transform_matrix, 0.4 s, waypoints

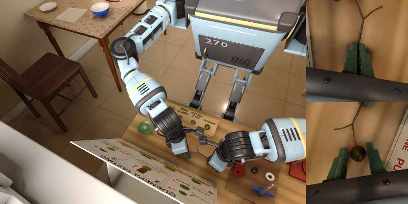R 539 1 28, -7 35 -93, 84 52 13, 33. L 523 93 14, -5 -26 -97, -99 17 0, 3. Base. Camera 828 74 743, -50 -34 -80, -47 88 -8
right matrix: -0.534 0.843 -0.067 0.539 0.779 0.521 0.350 0.001 0.330 0.135 -0.934 0.028; gripper: 0.033
left matrix: -0.162 -0.986 -0.047 0.523 -0.952 0.169 -0.257 0.093 0.261 0.003 -0.965 0.014; gripper: 0.003
base: 0.000 0.000 0.000

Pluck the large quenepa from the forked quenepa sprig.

right matrix: -0.534 0.843 -0.062 0.538 0.777 0.518 0.357 0.003 0.333 0.143 -0.932 0.024; gripper: 0.024
left matrix: -0.162 -0.986 -0.047 0.524 -0.952 0.169 -0.256 0.093 0.261 0.004 -0.965 0.013; gripper: 0.000
